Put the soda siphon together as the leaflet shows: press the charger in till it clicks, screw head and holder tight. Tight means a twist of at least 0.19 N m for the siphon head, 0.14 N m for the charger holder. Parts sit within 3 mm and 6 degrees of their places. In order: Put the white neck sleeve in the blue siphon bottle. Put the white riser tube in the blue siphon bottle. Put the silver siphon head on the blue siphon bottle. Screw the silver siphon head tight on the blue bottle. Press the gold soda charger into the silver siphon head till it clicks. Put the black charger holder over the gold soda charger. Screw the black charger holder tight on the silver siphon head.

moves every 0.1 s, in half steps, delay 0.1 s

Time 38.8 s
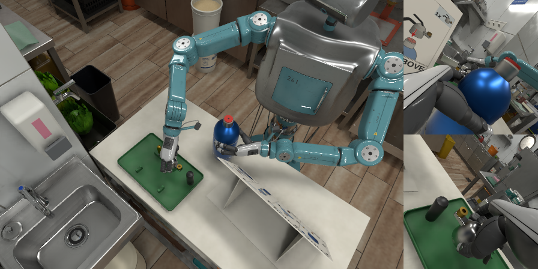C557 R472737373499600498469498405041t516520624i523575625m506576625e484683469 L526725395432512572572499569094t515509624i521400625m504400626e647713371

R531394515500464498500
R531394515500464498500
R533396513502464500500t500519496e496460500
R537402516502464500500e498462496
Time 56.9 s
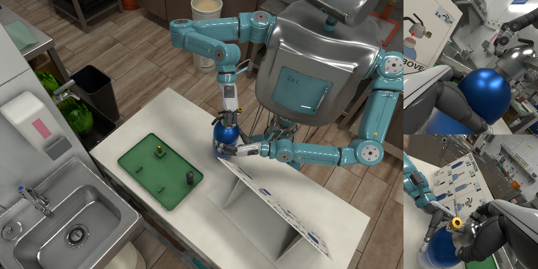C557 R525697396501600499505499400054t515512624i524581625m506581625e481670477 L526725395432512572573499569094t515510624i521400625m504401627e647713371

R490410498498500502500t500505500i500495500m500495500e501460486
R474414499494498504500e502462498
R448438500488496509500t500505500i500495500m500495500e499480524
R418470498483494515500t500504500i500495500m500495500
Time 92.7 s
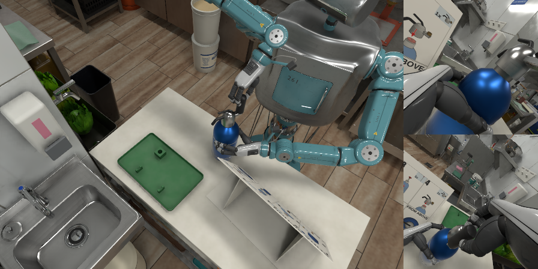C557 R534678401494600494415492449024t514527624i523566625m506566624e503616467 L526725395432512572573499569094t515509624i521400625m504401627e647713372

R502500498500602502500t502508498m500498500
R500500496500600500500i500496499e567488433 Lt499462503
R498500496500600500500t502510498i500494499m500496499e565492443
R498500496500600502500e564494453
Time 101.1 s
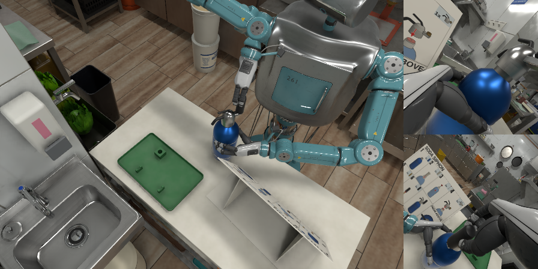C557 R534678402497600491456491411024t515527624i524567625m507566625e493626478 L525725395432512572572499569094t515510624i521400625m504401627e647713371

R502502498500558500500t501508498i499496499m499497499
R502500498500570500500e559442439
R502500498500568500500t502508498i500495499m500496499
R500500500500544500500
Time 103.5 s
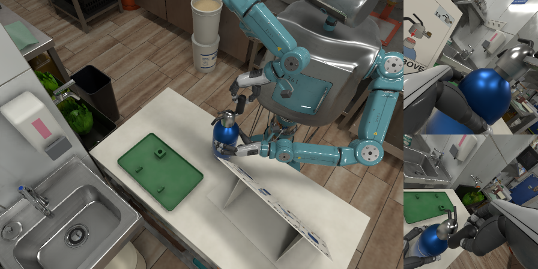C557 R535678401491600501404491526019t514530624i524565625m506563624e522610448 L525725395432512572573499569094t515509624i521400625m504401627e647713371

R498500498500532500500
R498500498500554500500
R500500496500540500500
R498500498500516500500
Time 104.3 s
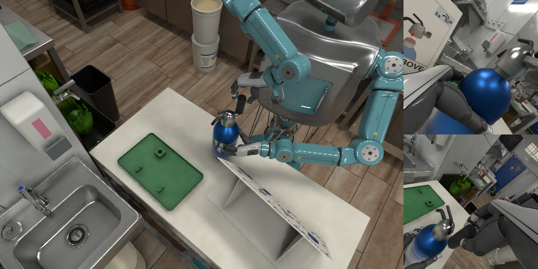C557 R535678401492600503415491552019t514530624i524565625m506563624e524611444 L525725395432512572573499569094t515509624i521400625m504401627e647713371

R498500498500534500500
R498500498500526500500
R498500500500512500500t509530488
R498500500
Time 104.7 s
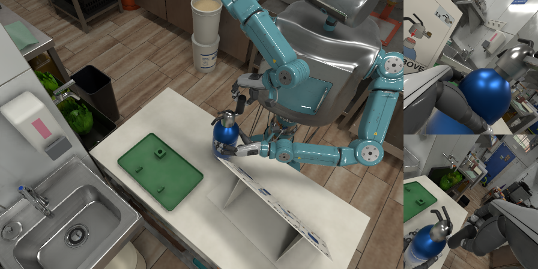C557 R535678401492600505424491565019t512530623i524565625m506563625e526612442 L525725395432512572573499569094t515509624i521400625m504401627e647713371

hold
R498500498500504500500
R498500498500520500500t511530487
R498500498500534500500
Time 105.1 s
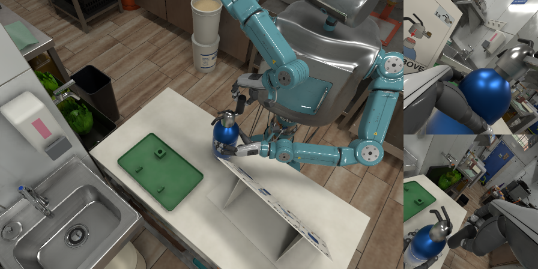C557 R535678401493600505427491567019t513530623i524565625m506563625e526612442 L525725395432512572573499569094t515509624i521400625m504401627e647712371

R498500498500526500500
R498500500500512502500
hold
hold
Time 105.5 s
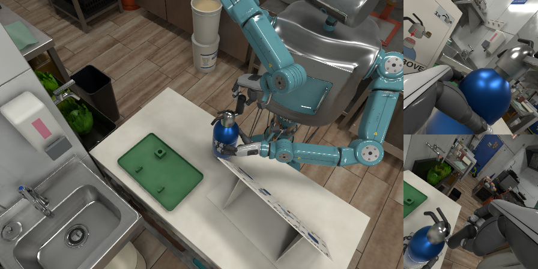C557 R535678401493600506437491577019t513530623i524565625m506564625e526613440 L525725395432512572573499568094t515509624i521400625m504401627e647712371

R498500498500520500500e528484501
R498500498500536500500t512530488i497484494m499487494e548476500
R498500498498530500500
Re512496499
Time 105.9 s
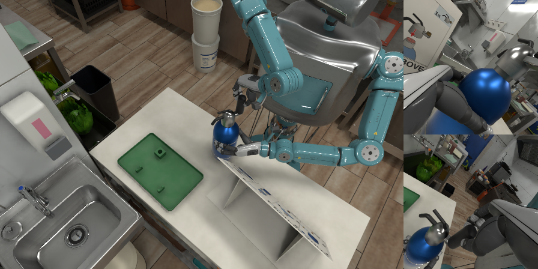C557 R535678401494600507449491586019t512530623i524565625m506564625e532611440 L526725395432512572573499568094t515509624i521400625m504401627e647712371

R496500500
Rt514530487
Rt511523492i497488496m500490496
Rt504508498i499496499m500496499
Rt500499500i500501500m500501500
Rt500499500i500501500m500501500
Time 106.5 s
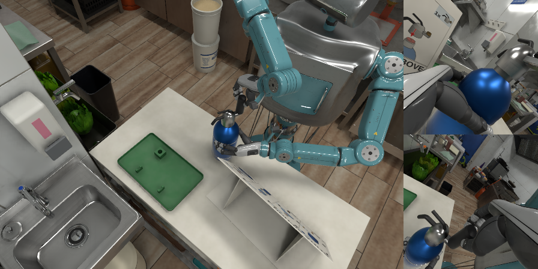C557 R535678401494600507451491587019t512530624i524565625m505564625e533610440 L526725395432512573573499568094t515509624i521400625m504401627e647712371

Rt501499500i500502500m500502500
Rt501499500i500502500m500502500
Rt502495500i500506500m500505500
Rt504494500i500505500m501506500
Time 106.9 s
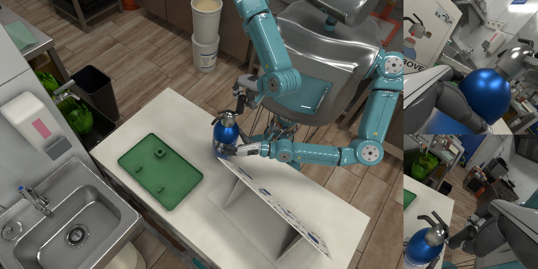C557 R534678401494600507452491587024t511527624i524567625m505566625e533610440 L526725395432512572573499569094t515509624i521400625m504401627e647713371

Ri500502500m501504500
Rt502498500m501501500
R500500500500492500500t501500501
R500500502500456500500
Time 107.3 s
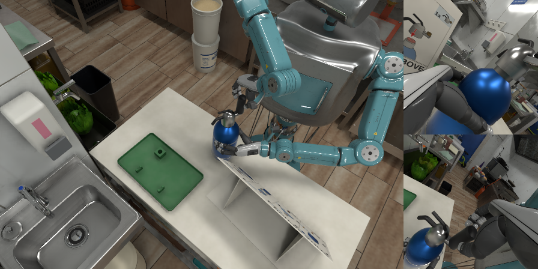C557 R534678401494600507452491587034t514522624i524571625m506571625e533610440 L526725395432512572573499569094t515510624i521400625m504401627e647713371

R502500502500418500500
R502500504500398500500t500501500
R500500504500394500500e452490550
R500500502500394500500
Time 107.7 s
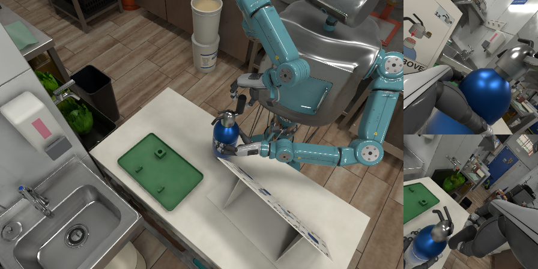C557 R534679401491600503416491553033t515522625i524570625m506571625e531607446 L526725395432512572573499569094t515509624i521400625m504401627e647713371

R498500502500394500500
R498498504500394500500e415520566
R498500504500402500500
R498500500500440500500e438532541
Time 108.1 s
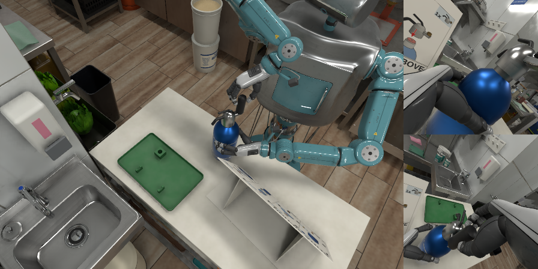C557 R534678401492600496403491476033t515523624i524570625m506571625e516608459 L526725395432512572573499569094t515509624i521400625m504401627e647713371

R500500500500478500500
hold
Rt500503500i500498500m500498500
Rt500505500i500496500m500495500
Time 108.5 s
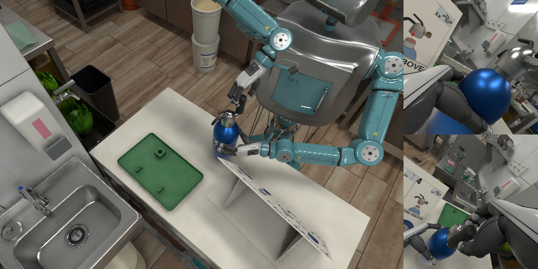C557 R534678401493600494413491451033t515523624i524570625m506571625e507613464 L526725395432512572573499569094t515510624i521400625m504401627e647713371

Ri500496500
Rt500505500i500496500m500495500
Rt500499500i500496500m500496500
Rt501505499i499498500m500498500
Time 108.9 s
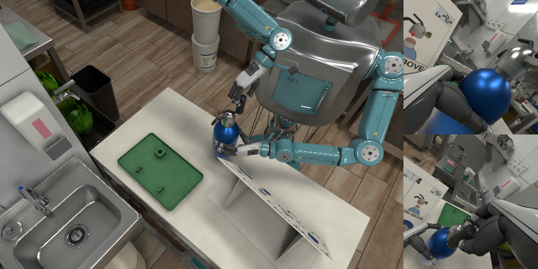C557 R534678401493600494413491451024t515527625i524566625m506566625e508612464 L526725395432512572573499569094t515510624i521400625m504401627e647713371

Rt502518495i498493498m500493497
Rt503530489i498488495m499488494
R500500498500504500500t504532488i498485495m499487494
R500500498500524500500t504531488i498484495m499486494
R500500498500546500500
R500500498500558500500t507531488
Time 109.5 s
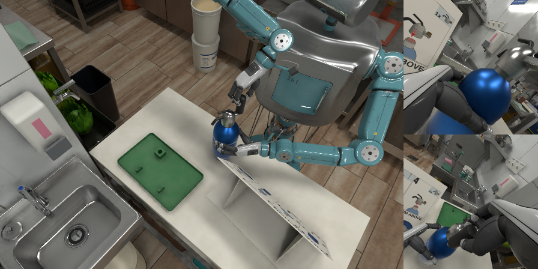C557 R534678401493600494410491457020t512529624i524565625m506564625e509612462 L525725395432512572573499569094t515510624i521400625m504401627e647713371

R500500498500556500500m499485493
R500500500500536500500t513531488i497487496
hold
Rt516531488i497487495
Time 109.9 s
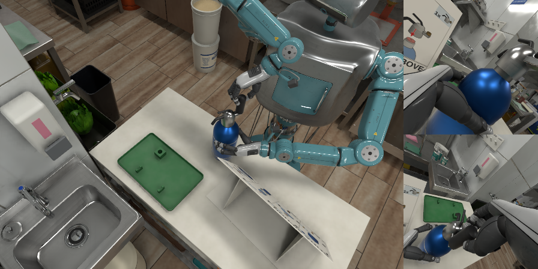C557 R535678401492600497401491491018t507530623i525563625m505565625e516610454 L525725395432512572573499569094t515509624i521400625m504401627e647713371

hold
R500500500500504500500
R500500500500520500500t516531487i496486495e518494489
R498500500500532500500
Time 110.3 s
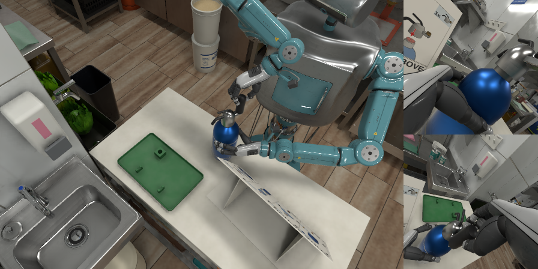C557 R535678401492600497401491493018t508530623i525563625m505564625e517610454 L525725395432512572573499569094t515509624i521400625m504401627e647713371

R498500500500524500500
Rt515530488m501483493
hold
R500500500t516530488
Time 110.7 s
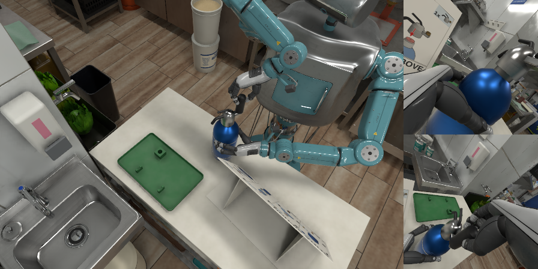C557 R534678401491600499401492507018t509531623i525563625m505566625e520609452 L525725395432512573573499568094t515509624i521400625m504401627e647712371

Rt513523492i497489497m500487495 Lt499472503i499515502m500513500
Rt504508498i499496499m500495498 Lt500491502i500505501m500505500
Rt500499500i500501500m499500500 Lt500501500i500499500m500499500
Rt500499500m499501500
